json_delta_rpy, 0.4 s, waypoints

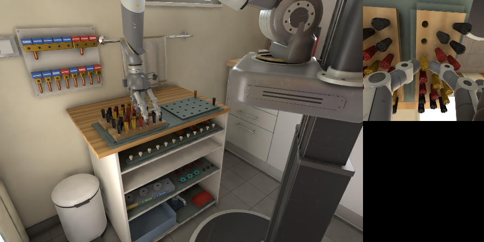R 594 -85 85, -5 3 -100, -88 48 5, 13, tips 0 -18 176, 30 111 168, 0 19 179, -30 111 167. Base. Camera 63 660 485, 36 -82 -45, -91 -40 1

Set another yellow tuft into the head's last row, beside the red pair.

{"arm": {"position": {"x": -0.8, "y": -3.8, "z": 17.1}, "rotation": {"roll": 0.0, "pitch": -0.1, "yaw": 0.0}, "grip": 0.16, "thumb": {"thumb_x": 0.0, "thumb_y": -5.6, "thumb_z": 0.0}, "index": {"index_x": 0.0, "index_y": 3.0, "index_z": -2.0}, "middle": {"middle_x": 0.0, "middle_y": 4.7, "middle_z": -0.1}, "ring": {"ring_x": 0.0, "ring_y": 3.0, "ring_z": -2.0}}}
